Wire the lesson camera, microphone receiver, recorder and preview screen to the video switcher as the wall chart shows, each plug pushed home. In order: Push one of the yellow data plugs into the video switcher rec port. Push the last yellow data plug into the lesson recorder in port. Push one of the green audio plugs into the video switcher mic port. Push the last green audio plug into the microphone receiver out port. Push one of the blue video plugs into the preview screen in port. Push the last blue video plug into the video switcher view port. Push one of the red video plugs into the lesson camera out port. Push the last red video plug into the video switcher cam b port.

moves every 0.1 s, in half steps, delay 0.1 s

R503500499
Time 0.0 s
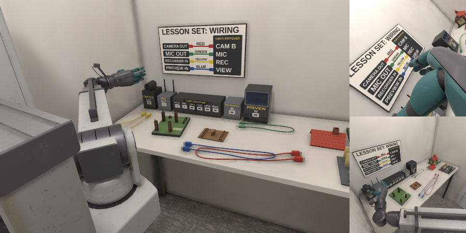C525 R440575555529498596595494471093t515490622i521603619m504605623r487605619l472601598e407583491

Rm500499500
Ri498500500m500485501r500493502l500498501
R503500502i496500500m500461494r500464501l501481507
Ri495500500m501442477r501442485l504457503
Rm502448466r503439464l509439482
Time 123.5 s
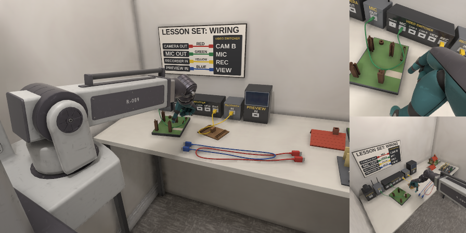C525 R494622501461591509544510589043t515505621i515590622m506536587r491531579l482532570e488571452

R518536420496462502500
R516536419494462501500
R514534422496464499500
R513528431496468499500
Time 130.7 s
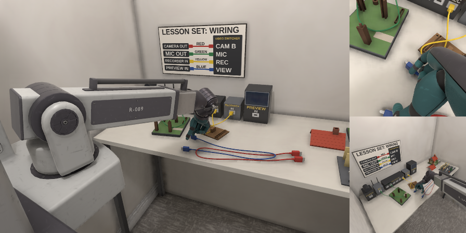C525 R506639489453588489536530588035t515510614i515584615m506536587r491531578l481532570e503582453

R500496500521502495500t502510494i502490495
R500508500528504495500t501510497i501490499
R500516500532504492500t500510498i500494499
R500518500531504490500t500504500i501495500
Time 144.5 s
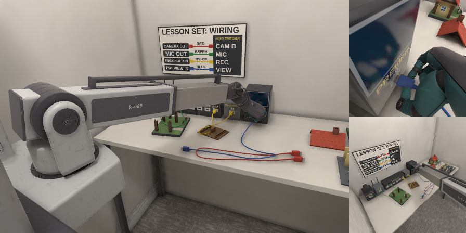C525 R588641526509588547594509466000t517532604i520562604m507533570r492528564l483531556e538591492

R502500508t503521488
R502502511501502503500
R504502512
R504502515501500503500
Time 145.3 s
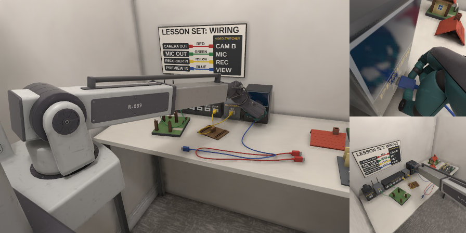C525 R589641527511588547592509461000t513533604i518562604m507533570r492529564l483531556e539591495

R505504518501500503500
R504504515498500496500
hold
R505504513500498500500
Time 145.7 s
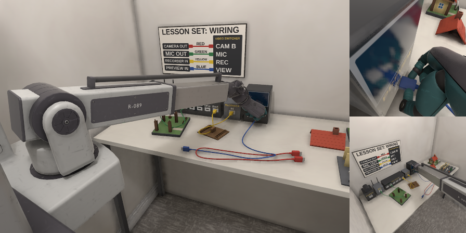C525 R589641527510588547591511461000t513533604i518562604m507533570r492529564l483531556e540591496

hold
R505504513499500502500
hold
hold
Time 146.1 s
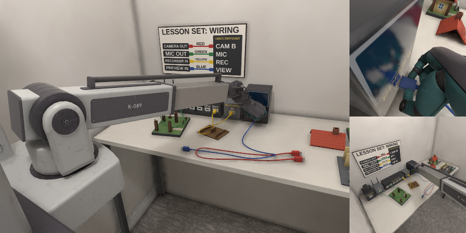C525 R589641527510588547591511461000t513533604i518562604m507533570r492529564l483531556e540591496

R503504514
R502504516
hold
R500504517
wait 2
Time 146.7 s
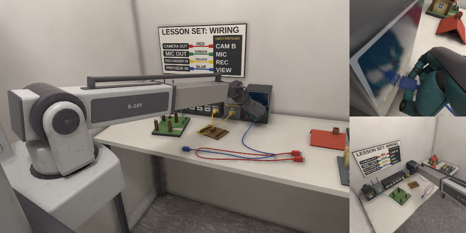C525 R589641528510588547591511460000t513533604i518562604m507533570r492529564l483531556e540591496

R502504516
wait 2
R501502513498504499500
R500500510498510499500
R499500509500512500500
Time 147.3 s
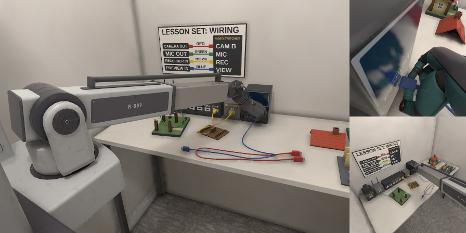C525 R589641528511588547591511459000t513533604i518562604m507533570r492529564l483531556e539591496

R499502509500512500500
R500502510498510499500
R502502511497508498500
R504504512498506499500
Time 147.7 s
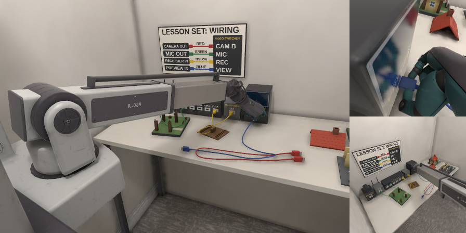C525 R589641528515588545587511451000t513533604i518562604m507533570r492529564l483531556e538591499

R505504513501502503500
hold
R505504513500500500500
hold
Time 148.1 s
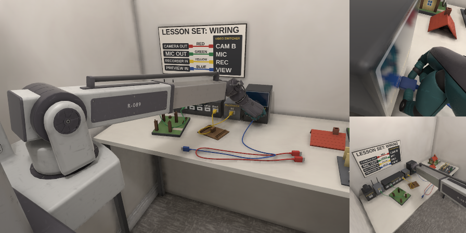C525 R589641528515588545585511449000t513533604i518562604m507533570r492529564l483531556e538591500

hold
R502502504499496502500
R501498496499492502500
R499498494
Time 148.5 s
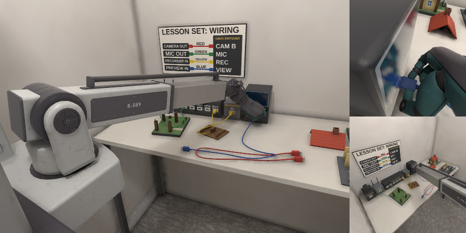C525 R589641528515588545586511449000t513533604i518562604m507533570r492529564l483531556e538591500

R498498496t505521486
hold
hold
R500498500t502512494i502490495r500500499
R501500503t500499500i500499500r500500501l501500500
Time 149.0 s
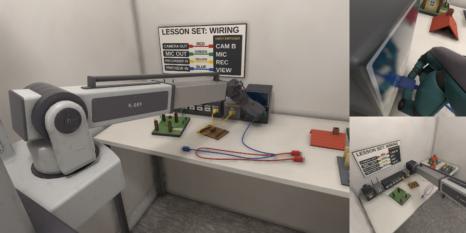C525 R589641528514588545587511452000t515533605i518562604m507533570r492529564l483531556e538590499

Ri500501500r499500500l499500500
R502498501r500500499l499500500
R501492498t501499500r500500499l501500500
R497482493t501498500i500500499l501500500
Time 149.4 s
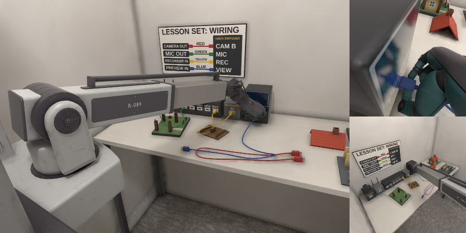C525 R589640528514588545587511452003t514531605i518564605m507533570r492529564l482530556e538590499

R492466480498498499500t500495500i499504500m500500501r500500501l501500501
R486454467497496498500t501494500i499505500m500500503r499501505l500500506
R482446452495496497500t502497499i499504501m500502510r499500506l500499508
R479448445493496496500r500499507l500501507
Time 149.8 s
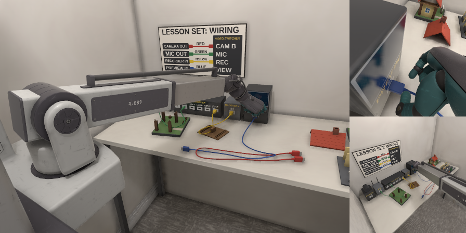C525 R587632523514589544588509453010t515526605i518568604m507533572r492529567l483530559e536584495

R483460454495496497500i500501501m500501507r500501508l500501505
R489474471497496498500m500501503
R495488487m500501503r499502505l500502507
Rm500501503
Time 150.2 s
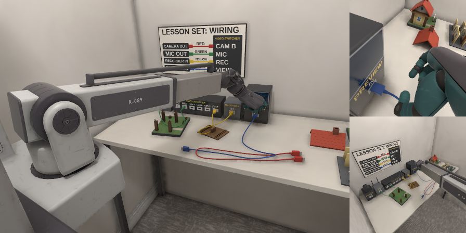C525 R583625514515590542589506455011t517526604i517569605m507534580r492530576l482531565e531577486

Rm500501503
Rm500501503r500501500
R500500500t501502500i500498500m499501504
R494500494498496499500t501501500i500499500
R488498489498490499500t501506498i501494497m500500501r500499497l500500499
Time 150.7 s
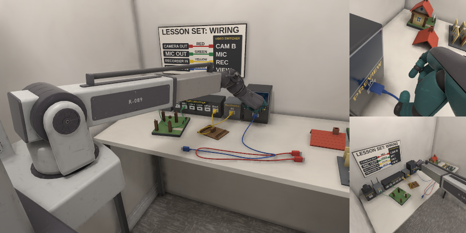C525 R583625514515590542589506455011t517526604i518569605m507536585r491532579l482532570e531576485

R476494482501482498500t500501500i500498500m500501501r500500499l500500501
R466492475501474498500t500501500i500499500
R456490468499468497500t500506498i501493498m500500498r500499498l501500499
R453490466499464497500t500499500i500499500m500500501r500499500l500500501
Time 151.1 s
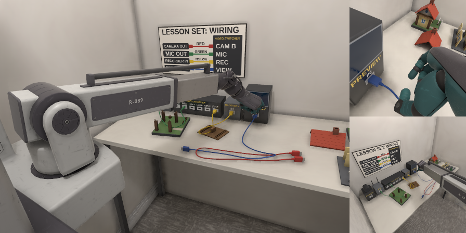C525 R578624510511590543594504467007t518529604i518566605m506536586r491532578l482532570e526576478

R451490465501462498500t500501500i500498500m500500501
R453488463501462498500t500498501i499503501
R451488465501462498500
R450490466501462498500r500500499
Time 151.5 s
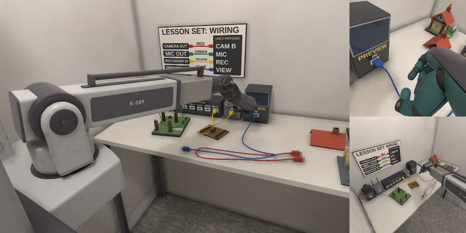C525 R567621502501590544600502494004t518531604i518564604m506536587r491531578l482532570e519574463

R451496469501462498500
R450500474503462499500
R449504475503462499500
R446508480501460498500
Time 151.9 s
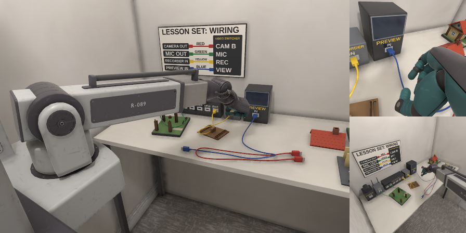C525 R555620495491589544598499522005t518530604i518565605m506536587r491531578l482532570e514573449

R446512483501460498500
R446514483503462499500
R445514485503462499500
R445512485503462499500
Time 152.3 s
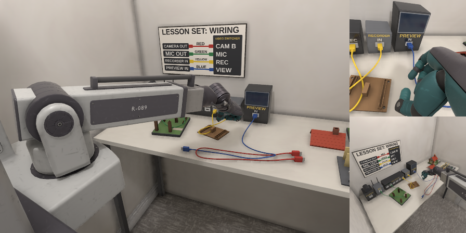C525 R543622491481589541587497549006t518530604i518565605m506536587r491531578l482532570e510575440

R445514485502462501500
R445514485502460501500
R445514485503460499500
R445516485503462499500
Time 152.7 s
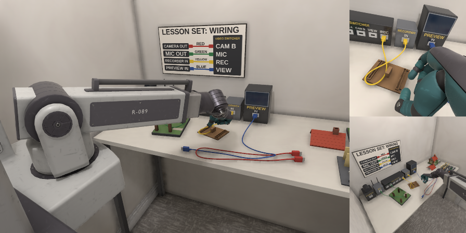C525 R530625487471589535570495571006t518530604i518565605m506536587r491531578l482532570e507578435

R445520482502462501500
R445522477502462501500
R444528472503462499500
R443536466504462501500
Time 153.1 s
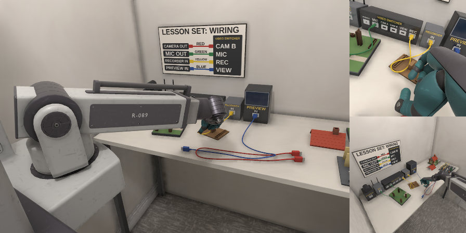C525 R518629482464589527548492588006t518530604i518565605m506536587r491531578l482532570e505581431

R444538465504460501500
R445540463504460501500
R449538465503466502500
R455532470503470502500
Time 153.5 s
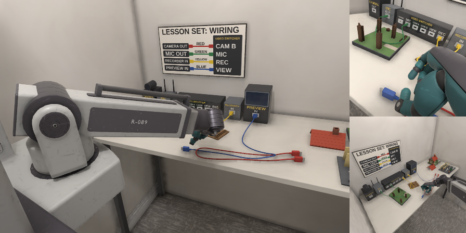C525 R505637474459589520521488597006t518530604i518565605m506536587r491531578l482532570e503588426

R467524478502476501500
R480516487499484502500
R492508494499492502500
hold
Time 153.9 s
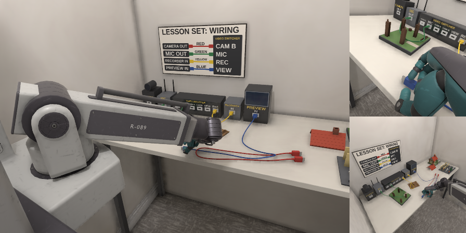C525 R497642469456589515504486599006t518530604i518565605m506536587r491531578l482532570e501593424

hold
R502518501502498501500
R500534500506498502500
R502536501509498501500
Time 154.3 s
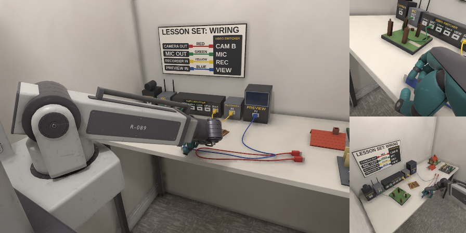C525 R497644469455588514503485599006t518530604i518565605m506536587r491531578l482532570e502595424

R503530502507500500500
R504518505
R503506509
R504496515511500498500
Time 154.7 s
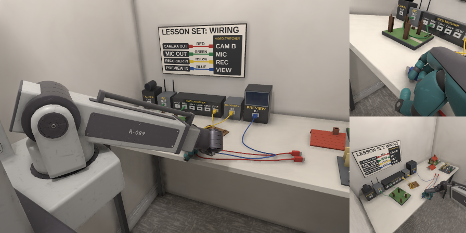C525 R497650469455587518502480598006t518530604i518565605m506536587r491531578l482532570e503602423

R507492519523500498500
R509492523522500500500
R509496526516500501500
R508500524502500501500
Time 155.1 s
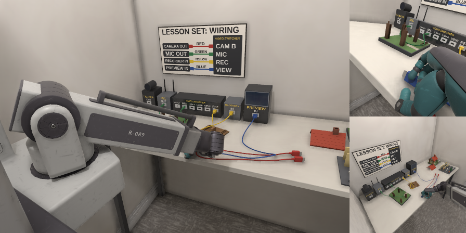C525 R499648473455585528502469595005t518530604i518565605m506536587r491531578l482532570e504604423

R508504524490500500500
R507504522490500500500
R508504517
R506502516
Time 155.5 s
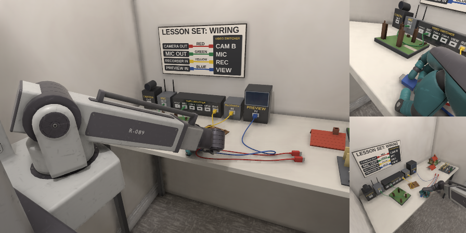C525 R500649478455585526502471596005t518530604i518565605m506536587r491531578l482532570e506604428

R505502518
R504502515496500499500
R506502509491500499500
R504504505483500500500
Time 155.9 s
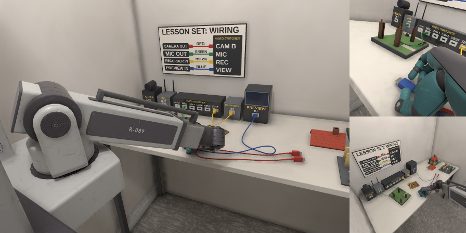C525 R501649482455586525502473596006t518530604i518565605m506536587r491531578l482532570e507604432

R502506504476500500500t500498500i500502500
R502508504476500500500
R502508504478500500500
R502508501480500501500
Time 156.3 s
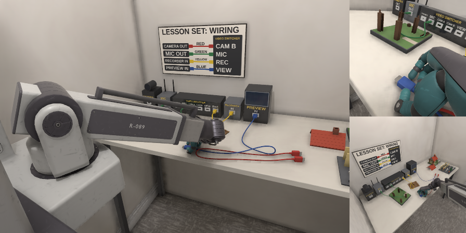C525 R501650482455588512502488599008t518529604i518566605m506536587r491531578l482532570e508601436

R502504501483500500500
R502502501488500499500
hold
Ri500501501
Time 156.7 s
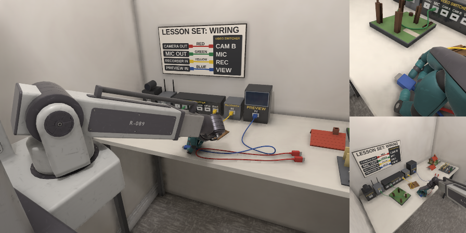C525 R501651482454589501502500600008t518528604i518567604m506536587r491531578l482532570e508599441

Rt500501501i500499501
Rt500505500i500496500
hold
Rt500502500i499500500
Rt500504498i501495498m500499498r500500498l501500499
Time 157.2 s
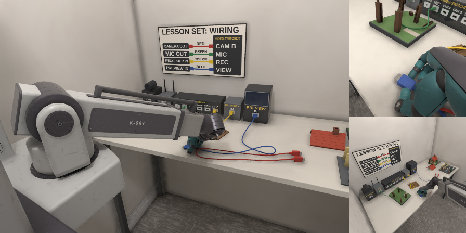C525 R501651482455589500502500600005t518531604i518565605m506536587r491531578l482532570e508599441

Rt501510495i502489494m500498496r500499496l501499497
Rt501515492i503484491m500498496l502499496
Rt501510495i502490494m500498496r500499496l502499496
Rt501505497i501495498m500498496r500499496l502500496
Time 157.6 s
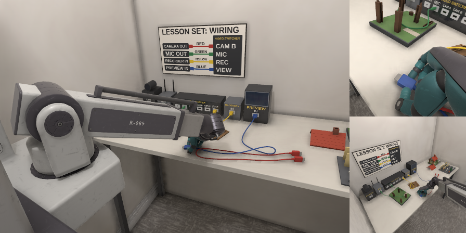C525 R501652482455589500502500600002t518532604i518563604m506535584r491530576l482531567e508599441

Rm500498496r500499496l501500496
Ri501496499m500499496r500499496l501499496
Ri501495498m500499496r500499496l501499496
Rm500499496r500499496
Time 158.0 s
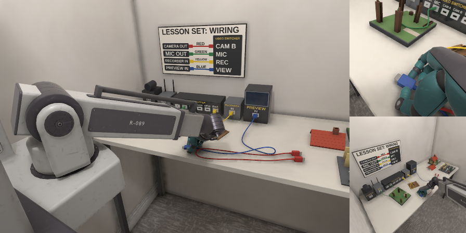C525 R501652482455589500502501600002t518532604i518564604m506532579r492529572l483531562e508599441

Rm500499496r500499496l500500498
Rm500499496r500499496
hold
R502494501m500500497r500500497l500501499
R502488501
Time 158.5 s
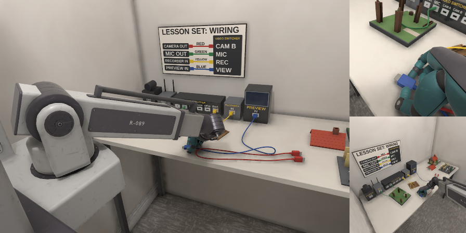C525 R501652482455589500502500600001t518532604i519564604m507531573r492528567l483530558e508599441

R500484500
R500482500t500505498m500501498r500501498l501501500
R502478501
R502476501
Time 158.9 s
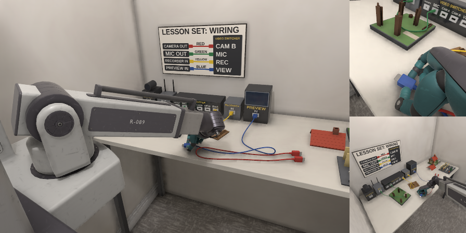C525 R501648482455589500502501600001t518532604i519564604m507532571r492528566l483531557e507596440

R502474501r500500497
R502476501t500507497i501492497
R502484501
hold
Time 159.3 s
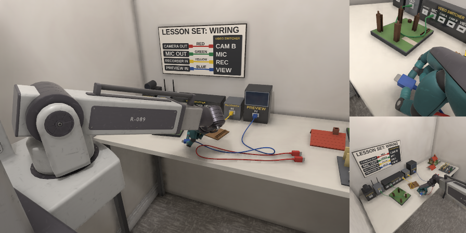C525 R501643482455589500502501600001t518532604i518564604m507532570r492528564l483531556e507591440

hold
hold
hold
R496492509502504501500
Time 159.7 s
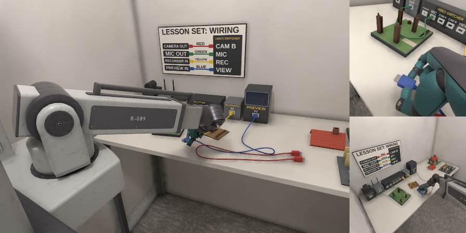C525 R501642482455589500502500600001t517532604i518564605m507532570r492528564l483531556e507591440

R491482520501510503500
R485468533499516502500
R479456546501522503500
R474444557502528504500
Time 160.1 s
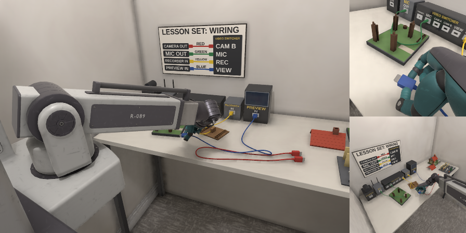C525 R499637487454589505511501599001t517532604i518564605m507532570r492528564l483531556e504588442

R469440564501532506500t502509496i502491496
R468438565501534506500t502511495i502489494
R468440565502534504500t502512494i502488493
R472446566502534504500t502514493i502487492
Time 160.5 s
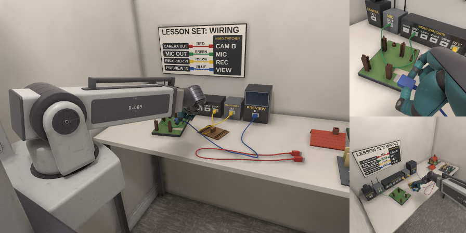C525 R492624501453587516534501594001t518532604i519563604m507532570r492528564l483531556e493577448

R475452565504536505500t502516492i503486492
R481460564505538503500i503485492
R484468564503538502500t502516491
R482472563502538501500
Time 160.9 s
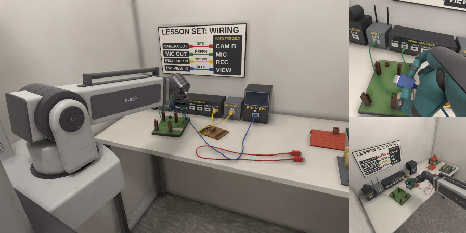C525 R487614516457585530558501582000t517532604i522562604m507532570r492528564l483531556e481570455

R478474558502538501500
R475472551502538501500
R473472544503538502500
R473474540503540502500t504516491
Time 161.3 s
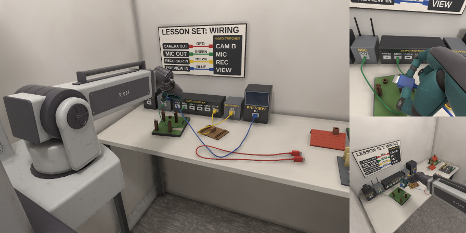C525 R482607528466584541578501563000t517533604i523562605m507532570r492528564l483531556e469565464

R478476536503540499500
R496478534503538499500
R515484532500538500500
R535490531499538502500
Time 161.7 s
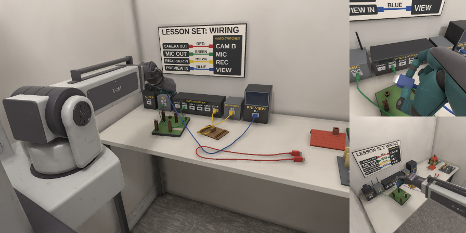C525 R479602536479583551593500538000t518533604i523562605m507532570r492528564l483531556e457561472

R549494531496540502500
R558498529496540502500
R559498528496538502500
R560498526496538502500t505516491i499485490
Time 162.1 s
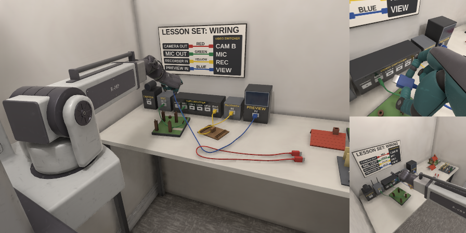C525 R488601542491584553599502513000t518533604i523562605m507532570r492528564l483531556e457559485

R560500526496538502500
R558508522496534502500
R556518516498530503500t502517490i503487493
R553534504497522505500
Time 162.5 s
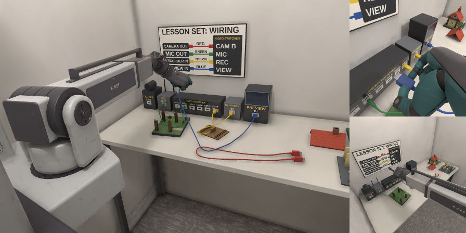C525 R502602548504585552599505484000t522532605i518562604m507532570r492528564l483531556e462558498

R549548495495516504500t500512493i502491496
R547558488496512502500t499508496i499494498l500499500
R544564484498508503500t499509495i499492496
R544568481498506503500t500511494i501490495l500500501
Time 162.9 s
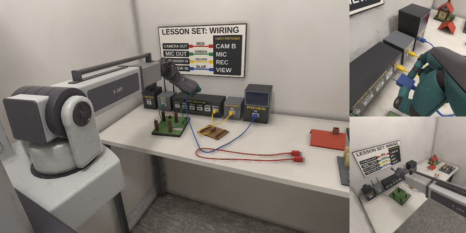C525 R512613546508587549596507472001t521532604i518563605m507532570r492528564l483531556e470565503

R543566483498506503500t500513493i502489494
R540560484498506503500t501514492i503487493
R534552485498504503500t501516491i503486492
R526538491498504503500
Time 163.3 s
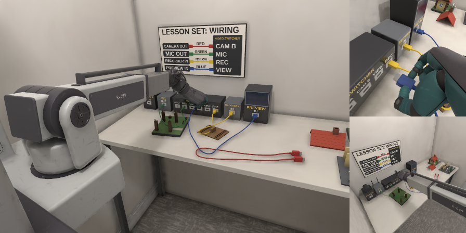C525 R521627543507588547594509468001t520532604i519563605m507532570r492528563l483531556e478577503

R516524494t501515492i501487493
R508512496t500510495i500492496l501500500
Rt500508496i500494497
hold
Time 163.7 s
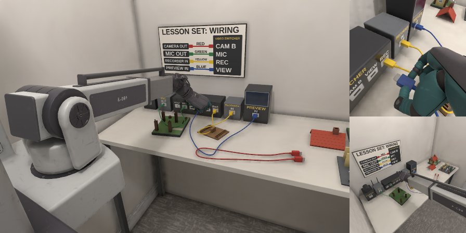C525 R524631541507588547594510467001t520532604i518563605m507532570r492528563l483531556e482581502

hold
R504508508
R510520517498498499500
R516532526497496501500
